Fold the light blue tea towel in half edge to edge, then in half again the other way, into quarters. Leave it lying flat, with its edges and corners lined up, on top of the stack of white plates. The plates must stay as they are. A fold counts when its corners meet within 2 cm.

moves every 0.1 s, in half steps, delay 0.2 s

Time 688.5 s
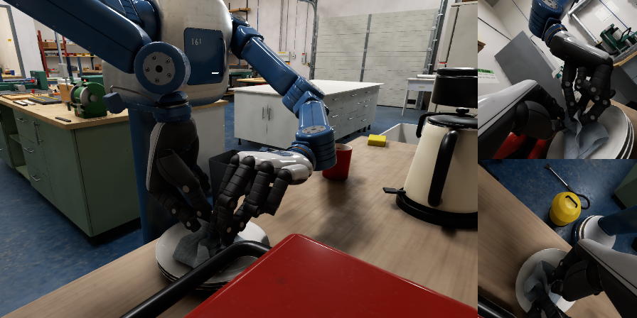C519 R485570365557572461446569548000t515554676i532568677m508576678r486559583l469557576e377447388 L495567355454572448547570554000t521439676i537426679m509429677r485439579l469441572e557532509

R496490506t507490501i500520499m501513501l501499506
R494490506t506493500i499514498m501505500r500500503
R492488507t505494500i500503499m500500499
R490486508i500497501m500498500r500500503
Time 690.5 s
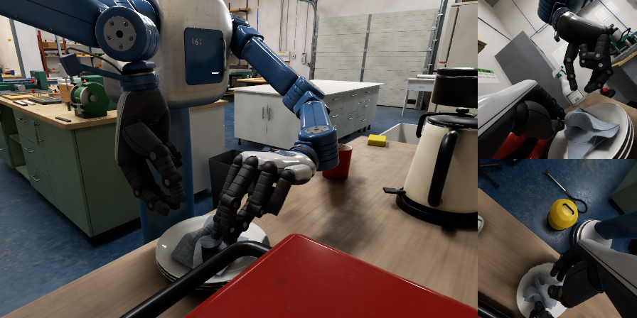C519 R471558368557572461446569548020t521546677i533587679m509587678r486557591l469556582e353457396 L496567356454572448547569554000t521439676i536427679m509429677r485439579l469441572e558532510

R477502520500492500500l500500502 L505496528498496501500
R479504520498492501500 L505498528500496500500e520502516
R479502518498490501500 L507498527e520498514
R479502518500490500500 L507498525500498500500e516500516
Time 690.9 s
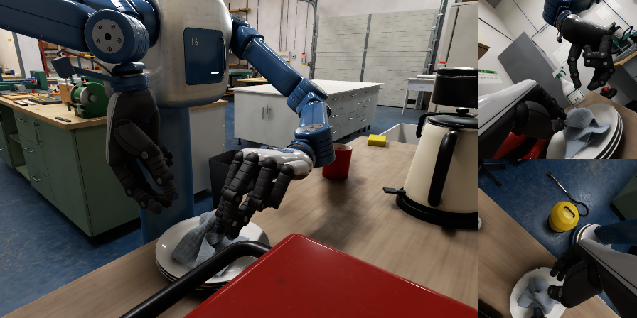C519 R466559372560572465442569543020t521546677i533587679m509587678r486557593l470556584e346465400 L497567362456572446546570556000t521439676i536427679m509429677r485439579l469441572e563533516

R479502518500492500500 L507498525500496500500e514502516
R477504520500492500500 L503498528e514502516
R481502519500492500500 L505498528501498502500e514504516
R487500513 L502496518
